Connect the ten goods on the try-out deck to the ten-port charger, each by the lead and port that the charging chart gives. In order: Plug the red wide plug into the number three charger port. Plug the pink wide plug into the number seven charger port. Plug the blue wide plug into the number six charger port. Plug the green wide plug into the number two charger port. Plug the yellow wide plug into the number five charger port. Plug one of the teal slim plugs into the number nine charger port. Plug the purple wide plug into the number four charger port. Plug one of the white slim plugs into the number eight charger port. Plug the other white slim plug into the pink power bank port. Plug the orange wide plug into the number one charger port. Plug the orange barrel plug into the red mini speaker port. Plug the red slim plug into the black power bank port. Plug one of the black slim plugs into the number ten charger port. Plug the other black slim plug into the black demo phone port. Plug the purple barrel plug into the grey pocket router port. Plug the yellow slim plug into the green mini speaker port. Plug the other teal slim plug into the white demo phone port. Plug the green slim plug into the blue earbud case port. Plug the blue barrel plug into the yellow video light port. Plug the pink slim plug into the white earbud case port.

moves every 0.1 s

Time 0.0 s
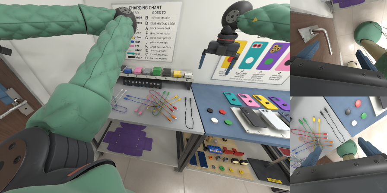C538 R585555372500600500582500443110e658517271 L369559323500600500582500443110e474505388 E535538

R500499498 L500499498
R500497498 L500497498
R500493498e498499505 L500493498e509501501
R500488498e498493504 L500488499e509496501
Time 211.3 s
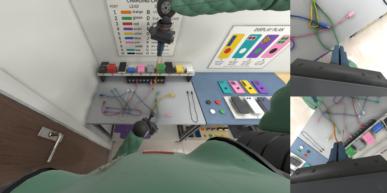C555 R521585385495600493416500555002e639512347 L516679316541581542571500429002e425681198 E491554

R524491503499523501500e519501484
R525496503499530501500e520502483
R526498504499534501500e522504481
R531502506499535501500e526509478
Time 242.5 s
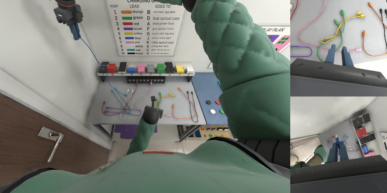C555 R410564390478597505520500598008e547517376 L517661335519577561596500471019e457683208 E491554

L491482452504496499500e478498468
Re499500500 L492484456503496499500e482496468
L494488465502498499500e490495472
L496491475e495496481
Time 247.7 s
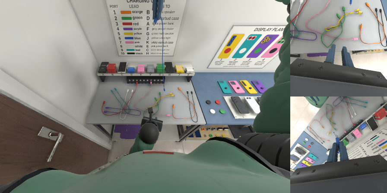C555 R511541384499600499413500549008e629516355 L513654317517574565597500475019e447680191 E491554

hold
hold
hold
hold
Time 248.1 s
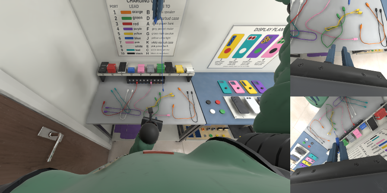C555 R511541384499600499413500549008e629516355 L513654317517574565597500475019e447680191 E491554

hold
hold
hold
hold
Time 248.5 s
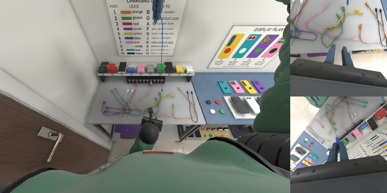C555 R511541384499600499413500549008e629516355 L513654317517574565597500475019e447680191 E491554

hold
hold
hold
hold
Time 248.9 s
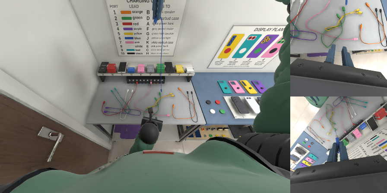C555 R511541384499600499413500549008e629516355 L513654317517574565597500475019e447680191 E491554

hold
hold
hold
hold
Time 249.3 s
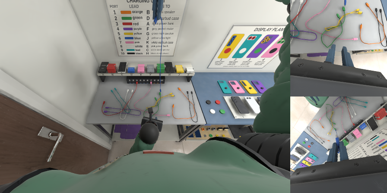C555 R511541384499600499413500549008e629516355 L513654317517574565597500475019e447680191 E491554

hold
hold
hold
hold
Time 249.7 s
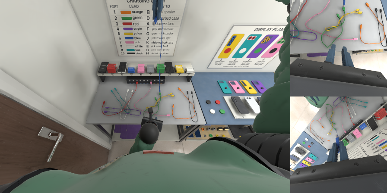C555 R511541384499600499413500549008e629516355 L513654317517574565597500475019e447680191 E491554

hold
hold
hold
hold
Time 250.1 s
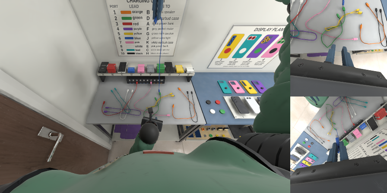C555 R511541384499600499413500549008e629516355 L513654317517574565597500475019e447680191 E491554

hold
hold
hold
hold
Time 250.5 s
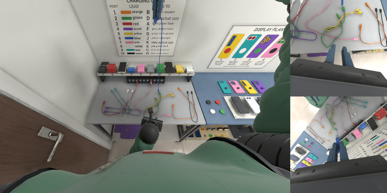C555 R511541384499600499413500549008e629516355 L513654317517574565597500475019e447680191 E491554

hold
hold
hold
hold
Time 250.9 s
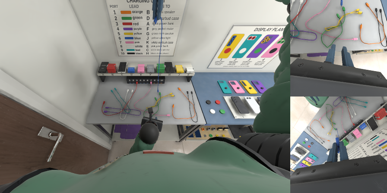C555 R511541384499600499413500549008e629516355 L513654317517574565597500475019e447680191 E491554

hold
hold
hold
hold
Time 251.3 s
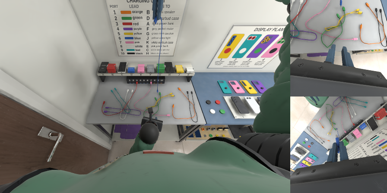C555 R511541384499600499413500549008e629516355 L513654317517574565597500475019e447680191 E491554

hold
hold
hold
hold
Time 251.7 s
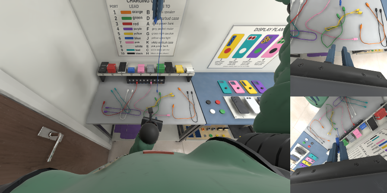C555 R511541384499600499413500549008e629516355 L513654317517574565597500475019e447680191 E491554

hold
hold
hold
hold
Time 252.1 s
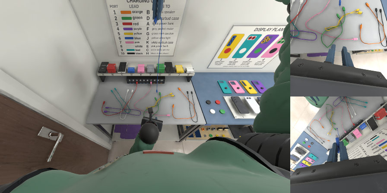C555 R511541384499600499413500549008e629516355 L513654317517574565597500475019e447680191 E491554

hold
hold
hold
hold
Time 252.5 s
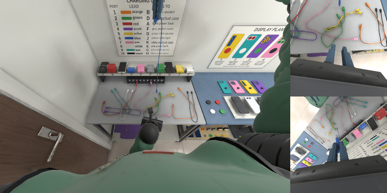C555 R511541384499600499413500549008e629516355 L513654317517574565597500475019e447680191 E491554

hold
hold
hold
hold
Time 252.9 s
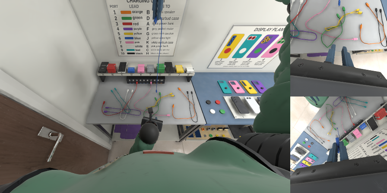C555 R511541384499600499413500549008e629516355 L513654317517574565597500475019e447680191 E491554

hold
hold
hold
hold
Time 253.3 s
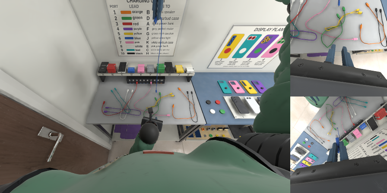C555 R511541384499600499413500549008e629516355 L513654317517574565597500475019e447680191 E491554

hold
hold
hold
L506493516503504505500
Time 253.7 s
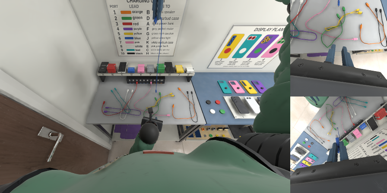C555 R511541384499600499413500549008e629516355 L513654318517574565597500475019e447680191 E491554

L512486533506508509500
L514481542507510510500
L513477544507511511500
L513470546509511511500
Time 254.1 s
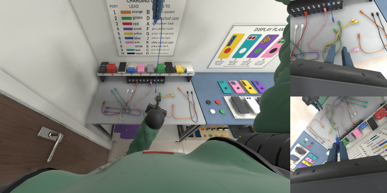C555 R511541384499600499413500549008e629516355 L519646336515570570590519462019e450684215 E491554

L512464547511511511500
L509456548513511509500
L504448547514511506500
L497442541516510500500e487491562
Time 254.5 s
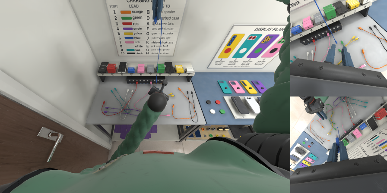C555 R511541383499600499413500549008e629515355 L522626357519558579580537453019e449683244 E491554

L492435535518509494500
L489432525518509486500
R499498497 L487427517519509478500
L488425510519510473500
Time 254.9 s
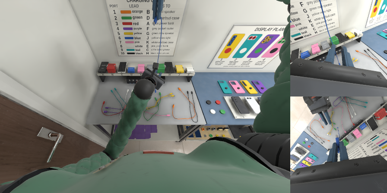C555 R511541383499600499413500549008e630515354 L518598367540528587582531452019e443679259 E491554

L490426505518510472500
L490426504519509472500
L488429504519507473500
L484435506518504476500
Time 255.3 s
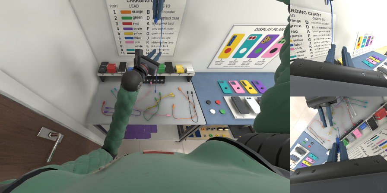C555 R512541383499600499413500549008e630515354 L514568370553487584585512448019e442678265 E491554

L480441507518502478500
L478447505517500480500
L479456502515498482500
L486472500510498489500
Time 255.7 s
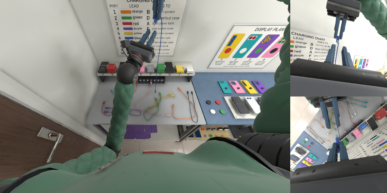C555 R512541383499600499413500549008e630515354 L506547372545456578587501450019e447676269 E491554

hold
L498498498
hold
hold
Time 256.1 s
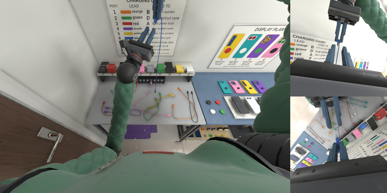C555 R511541383499600499413500549008e630515354 L505547372545454577587501450019e448676269 E491554

L499499499
L501497501500500499500
L503495506e504496509
L505493509501499499500e501494515
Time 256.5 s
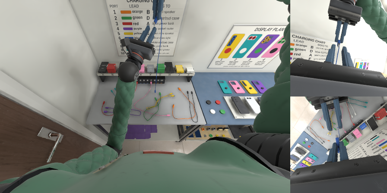C555 R512541383499600499413500549008e630515354 L507546374544454577587500451019e449676270 E491554

L506492509e497493518
L505493508e497493517
L503493507
L502494505
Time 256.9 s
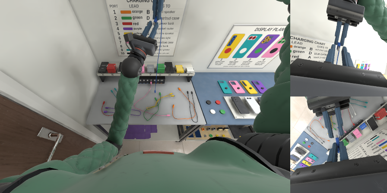C555 R511541383499600499413500549008e630515354 L509543378543453577587500451019e449673276 E491554

L502495503
L502496502
L501497502
L500498501
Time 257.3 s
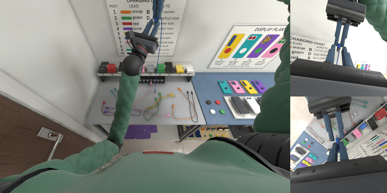C555 R511541383499600499413500549008e630515354 L510542380543453577587500451019e450673278 E491554

hold
hold
L499498498500500500480
hold
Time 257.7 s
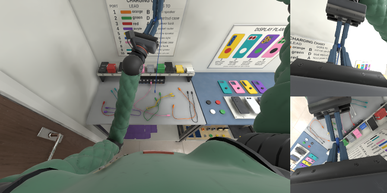C555 R511541383499600499413500549008e630515354 L510542380543453577587500451008e450672278 E491554

hold
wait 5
L498498498
hold
L498498498
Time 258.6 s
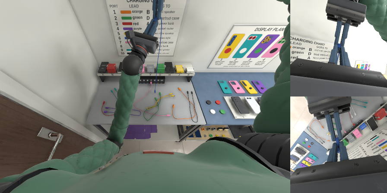C555 R511541383499600499413499549008e630515354 L510542380543453577587500451008e450672278 E491554

hold
hold
R499499498501500499521
hold
hold
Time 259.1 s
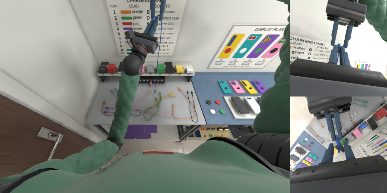C555 R511541382499600500413500549029e630515354 L510542380543453577587500451008e450672278 E491554

R499498499500500500500
L499498498495506491500e499499503
L499499498486516475500e499499503
L499499499479522463500e499499503
